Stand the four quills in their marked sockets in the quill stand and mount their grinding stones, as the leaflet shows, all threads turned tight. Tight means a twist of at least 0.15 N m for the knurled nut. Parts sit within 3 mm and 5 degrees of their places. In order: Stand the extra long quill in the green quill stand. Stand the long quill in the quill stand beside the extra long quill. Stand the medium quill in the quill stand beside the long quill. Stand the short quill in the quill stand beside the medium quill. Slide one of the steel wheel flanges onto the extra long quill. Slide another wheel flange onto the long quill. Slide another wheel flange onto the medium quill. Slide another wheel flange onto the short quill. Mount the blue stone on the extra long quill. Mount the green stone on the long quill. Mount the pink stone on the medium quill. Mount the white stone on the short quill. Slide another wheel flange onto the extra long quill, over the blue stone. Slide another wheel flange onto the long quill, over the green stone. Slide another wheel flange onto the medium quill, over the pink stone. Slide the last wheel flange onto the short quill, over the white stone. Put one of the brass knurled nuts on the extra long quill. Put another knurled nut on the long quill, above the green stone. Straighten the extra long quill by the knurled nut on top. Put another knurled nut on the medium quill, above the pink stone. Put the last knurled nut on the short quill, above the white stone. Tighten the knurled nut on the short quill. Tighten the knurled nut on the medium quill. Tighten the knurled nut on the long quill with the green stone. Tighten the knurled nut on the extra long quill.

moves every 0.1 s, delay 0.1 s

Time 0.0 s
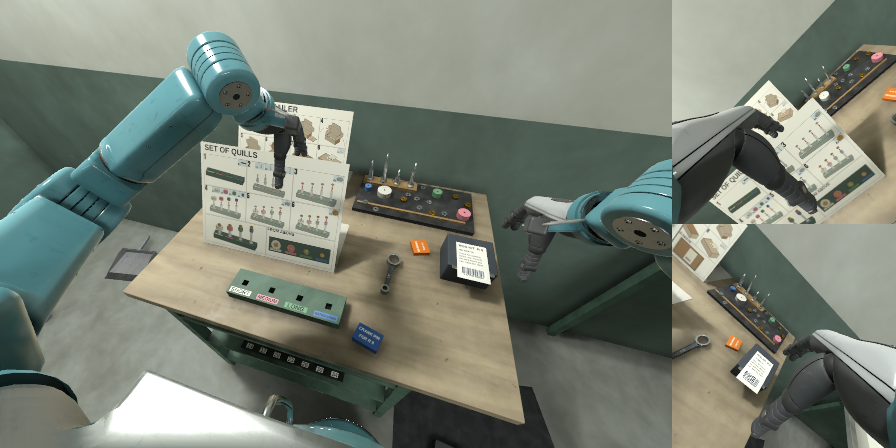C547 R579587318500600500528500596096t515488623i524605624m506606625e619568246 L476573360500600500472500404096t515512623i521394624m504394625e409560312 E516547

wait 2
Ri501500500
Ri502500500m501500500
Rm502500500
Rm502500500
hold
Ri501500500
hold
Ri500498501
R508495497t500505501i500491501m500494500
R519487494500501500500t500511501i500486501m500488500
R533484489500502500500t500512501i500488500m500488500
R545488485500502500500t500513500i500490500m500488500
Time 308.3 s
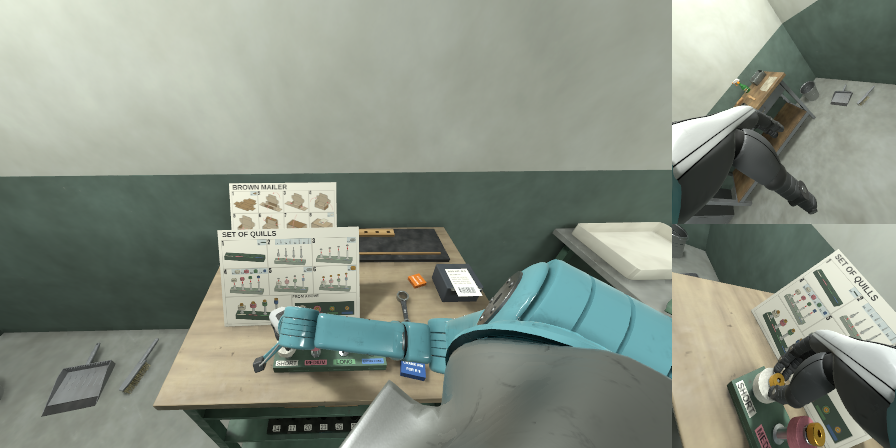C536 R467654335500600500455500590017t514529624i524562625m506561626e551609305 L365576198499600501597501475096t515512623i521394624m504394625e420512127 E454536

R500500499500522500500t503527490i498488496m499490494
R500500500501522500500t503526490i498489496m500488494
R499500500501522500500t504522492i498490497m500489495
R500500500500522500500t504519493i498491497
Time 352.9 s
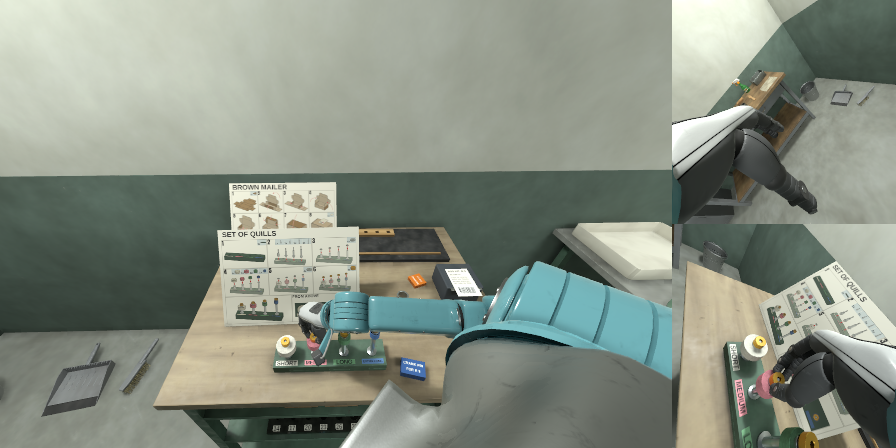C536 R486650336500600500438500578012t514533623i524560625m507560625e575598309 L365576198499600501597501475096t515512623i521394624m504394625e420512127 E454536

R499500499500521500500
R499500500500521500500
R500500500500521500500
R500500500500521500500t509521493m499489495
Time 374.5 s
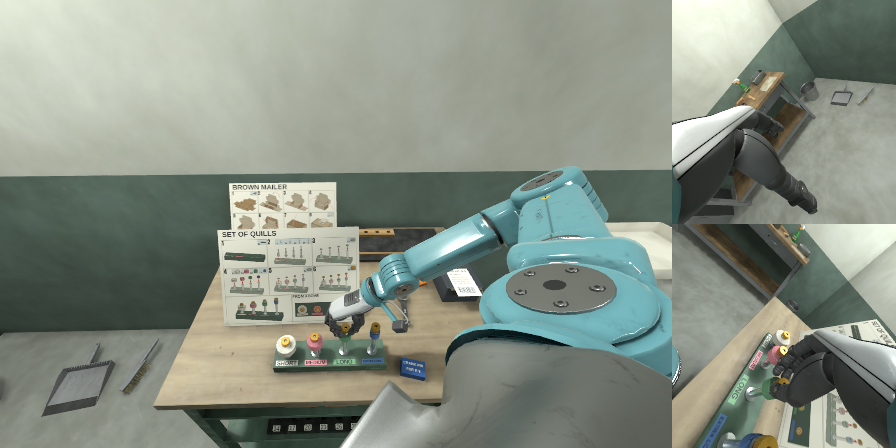C536 R505644336500600500401500512013t514533624i523558624m507562625e585551333 L365576198499600501597501475096t515512623i521394624m504394625e420512127 E454536

R500500501500523500500t502508498m499494498
R500500501500524500500t502510497i499497499m499493497
R499501500500532500500
R499501500500543500500t500506499i500499500
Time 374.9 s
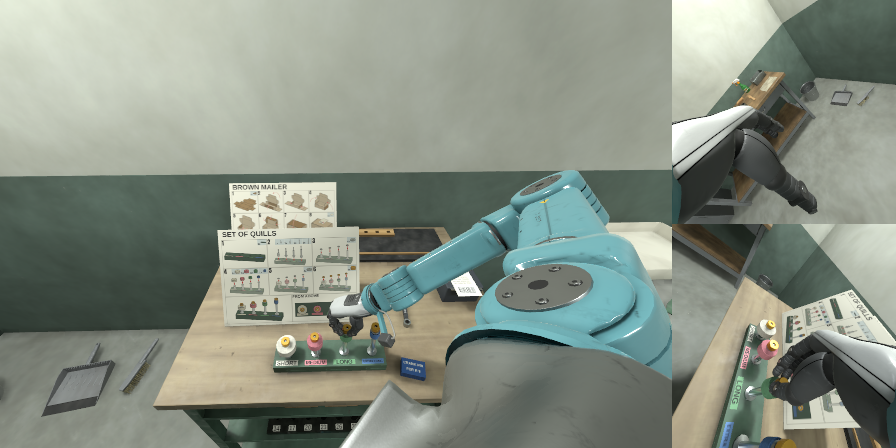C536 R505644336501600500414501552009t516535623i523556624m506562625e584553333 L365576198499600501597501475096t515512623i521394624m504394625e420512127 E454536

R499500500500551501500t499506499m500493498
R500500500501553501500
R500501500500553500500t499505498m500494498
R500501500500553499500t499503499i500502500m499495498
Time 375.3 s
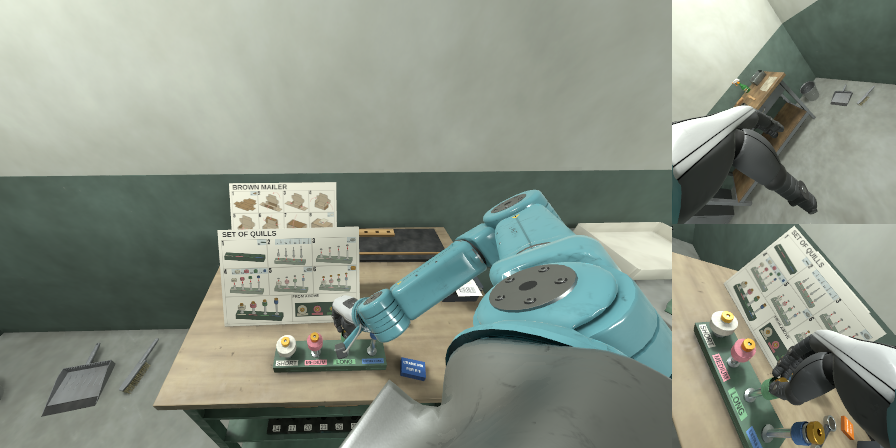C536 R505644336499600500473500596010t516534624i523556624m507562626e575566335 L365576198499600501597501475096t515512623i521394624m504394625e420512127 E454536

R500501499500554499500t499502500m499496499
R501501499499554499500t499501500i500502501
R501501499499553499500i500502501
R500502498499552499500m500497499e462514503
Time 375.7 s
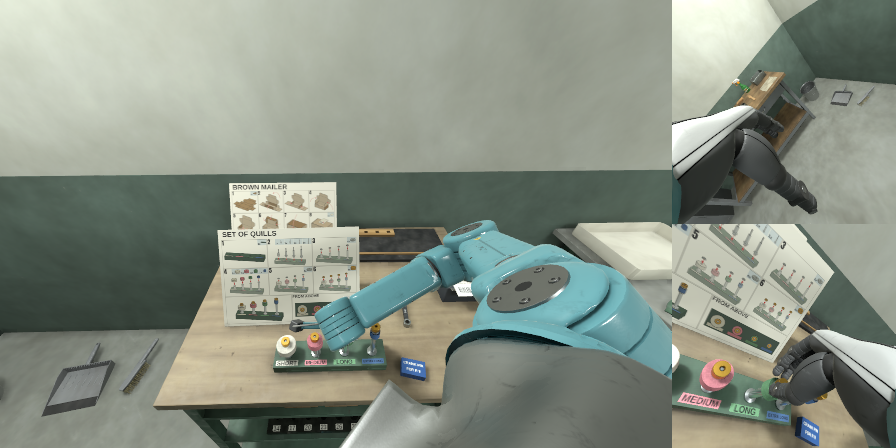C536 R505644336499600500549500587013t515533625i523558625m506562626e561580334 L365576198499600501597501475096t515512623i521394624m504394625e420512127 E454536

R499501498500537498500t501502499e469498509
R499499500500517499500m500499500
Rt500499500i501502500m500499500
hold
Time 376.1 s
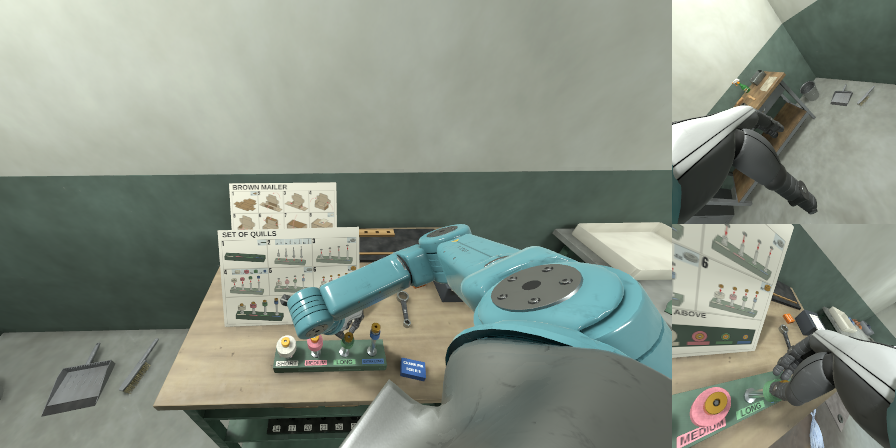C536 R505644336500600500575500566011t515534624i523559625m506561626e553580336 L365577198499600501597501475096t515512623i521394624m504394625e420512127 E454536

Rm500499499
hold
hold
Rt500494500i500505500m500505499
Rt500489500i500511500m500512499
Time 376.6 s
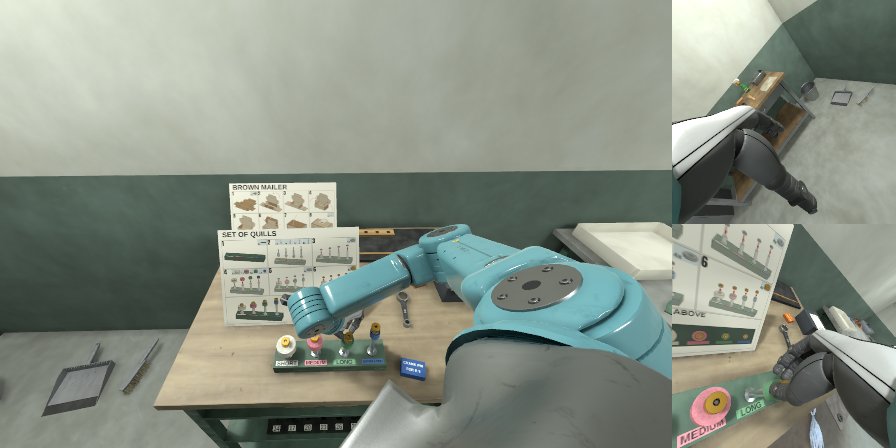C536 R505645336500600500575500566013t515533624i524561625m506562625e553580336 L365577198499600501597501475096t515512623i521394624m504394625e420512127 E454536

Rt500487500i500513500m500516499
Rm500509500
Rm500502501
hold
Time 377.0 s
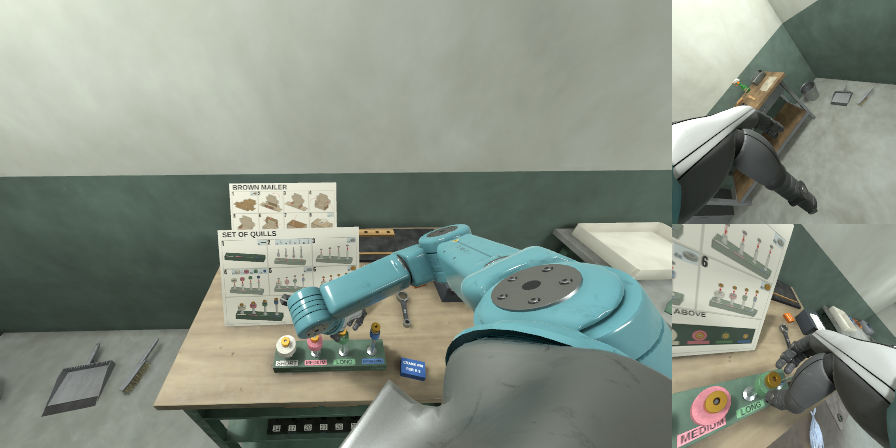C536 R505645336500600500575500566040t515521624i524574625m506576624e553580337 L365577198499600501597501475096t515512623i521394624m504394625e420512127 E454536

hold
hold
hold
hold
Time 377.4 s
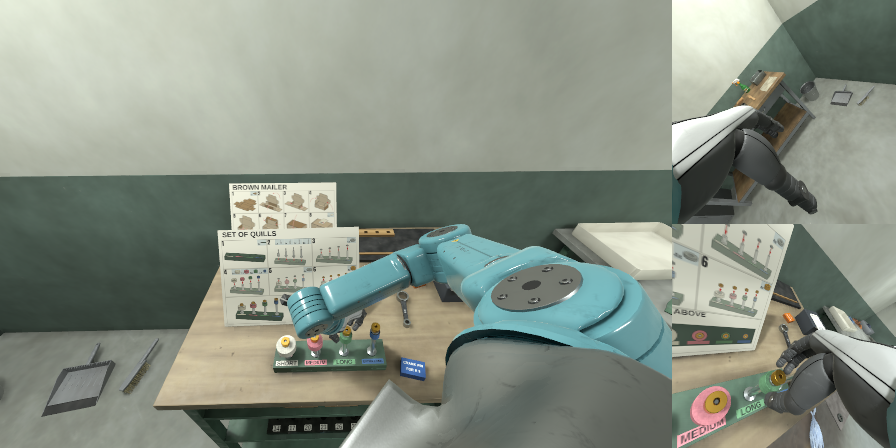C536 R505645336500600500575500566040t515519624i524575625m506574625e553580337 L365577198499600501597501475096t515512623i521394624m504394625e420512127 E454536

hold
hold
hold
hold
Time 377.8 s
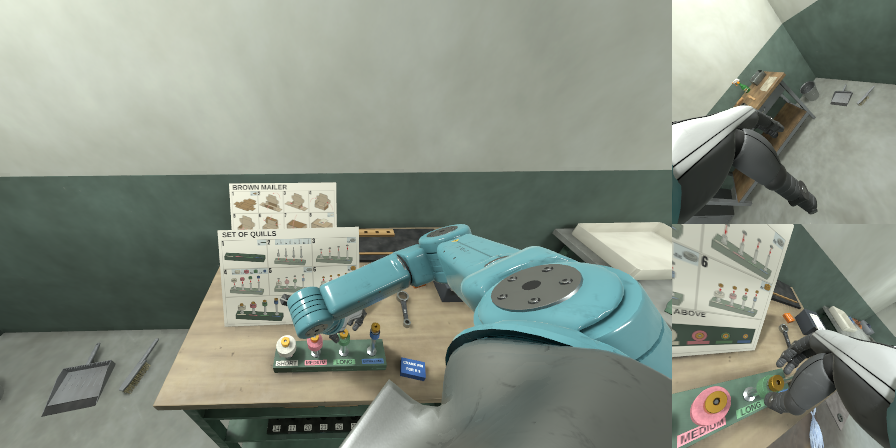C536 R505645336500600500575500566041t515519624i524575625m506574625e553580337 L365577198499600501597501475096t515512623i521394624m504394625e420512127 E454536

hold
hold
hold
R500500500500493500500t500506500i500495500m500495500
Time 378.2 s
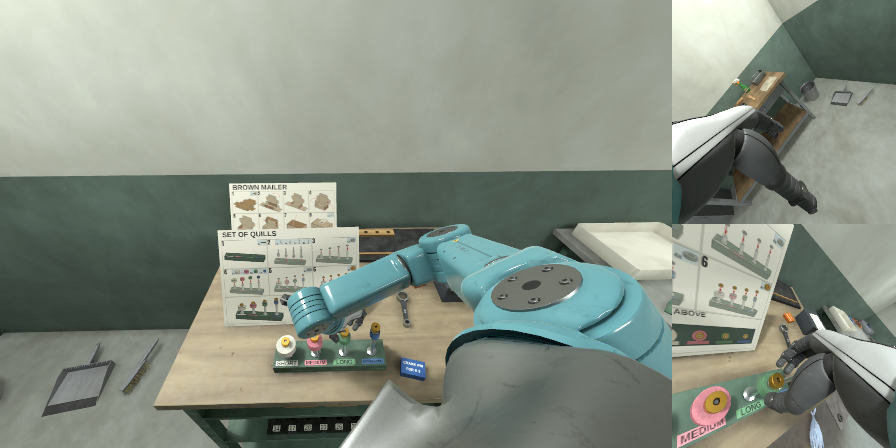C536 R505645336500600500575500566041t515519624i524575625m506574625e553580337 L365577198499600501597501475096t515512623i521394624m504394625e420512127 E454536

R500499500500484500500
R500499500500468500500i500495500
R500500501500453500500i499499500
R500500500500445500500t501508499i499497500m500496499
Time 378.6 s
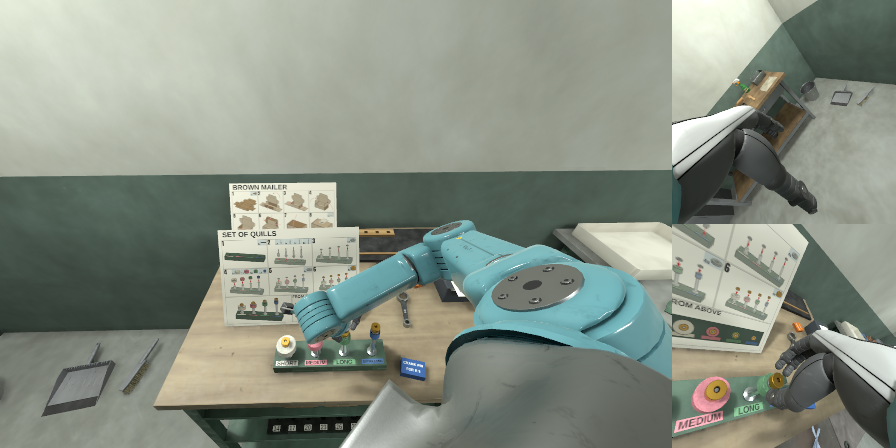C536 R505644336500600500549500587030t515525624i524569625m506570625e559575338 L365577198499600501597501475096t515512623i521394624m504394625e420512127 E454536

R500500500500444500500t500501500i500499500m500499500e537469501
R500500500500444500500t500498500
R500500500500443501500i500501500
R501499499499443501500m500501500
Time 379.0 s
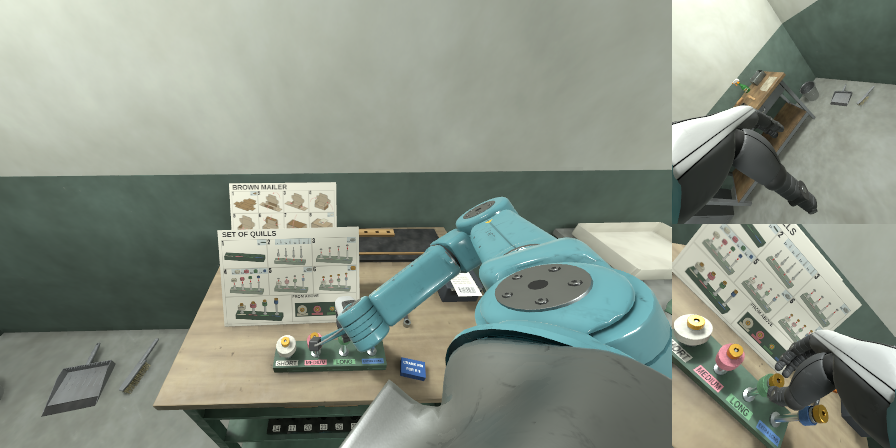C536 R505644336501600500469500595027t515526624i524568625m506568625e575562336 L365576198499600501597501475096t515512623i521394624m504394625e420512127 E454536

R501499499499445500500
R501500500500452501500
R500500501499460501500
R500500501499468500500
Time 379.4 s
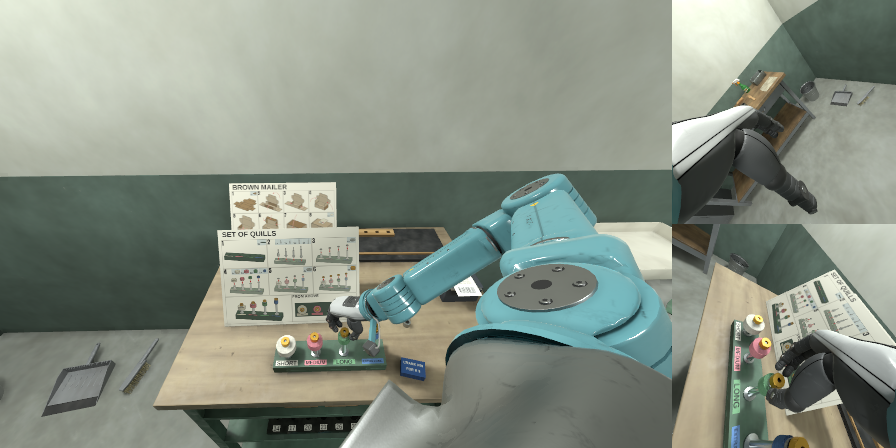C536 R505644336501600501412500548030t515525624i524569625m506569625e585552333 L365576198499600501597501475096t515512623i521394624m504394625e420512127 E454536

R500499501500473501500
R500500501500476501500
R500500501500479500500
R499500501500481500500e493496506
